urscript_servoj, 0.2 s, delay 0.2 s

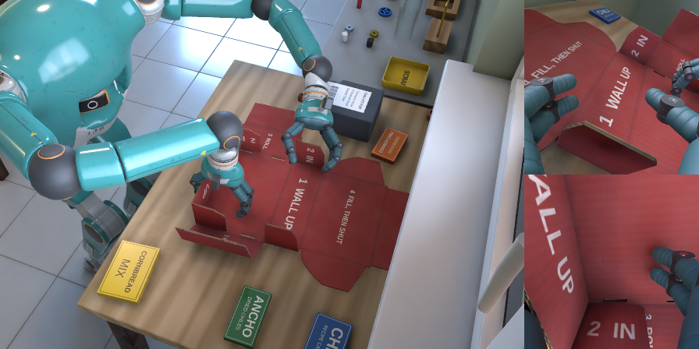R joints 131 50 -88 85 108 -88 47, 551 -79 23, -8 -1 -100, 97 24 -8, 79, tips 0 -49 145, 12 48 147, -12 48 146. L joints 89 68 -53 89 -51 30 -123, 676 94 62, 43 -84 -33, -80 -52 30, 66, tips 0 42 142, 12 -41 143, -12 -41 143. Torso joints 299. Base. Camera 1011 -631 1000, -34 53 -78, 84 54 0
servoj([2.2865, 0.8800, -1.5421, 1.4779, 1.8864, -1.5294, 0.8214]) # right
rq_move(94) # right
set_thumb([0.000, -0.049, 0.145]) # right
set_index([0.012, 0.048, 0.147]) # right
set_middle([-0.012, 0.048, 0.146]) # right
servoj([1.5538, 1.1949, -0.9229, 1.5558, -0.8911, 0.5282, -2.1441]) # left
rq_move(122) # left
set_thumb([0.000, 0.042, 0.142]) # left
set_index([0.012, -0.041, 0.143]) # left
set_middle([-0.012, -0.041, 0.143]) # left
set_torso([0.299])
set_base([0.000, 0.000, 0.0000])

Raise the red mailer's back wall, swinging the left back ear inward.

servoj([2.2556, 0.8500, -1.5582, 1.4297, 1.9018, -1.5431, 0.7893]) # right
rq_move(83) # right
set_thumb([0.000, -0.048, 0.146]) # right
set_index([0.012, 0.054, 0.147]) # right
set_middle([-0.012, 0.055, 0.147]) # right
servoj([1.4812, 1.2128, -0.8435, 1.6243, -0.8550, 0.5110, -2.2140]) # left
set_index([0.012, -0.041, 0.142]) # left
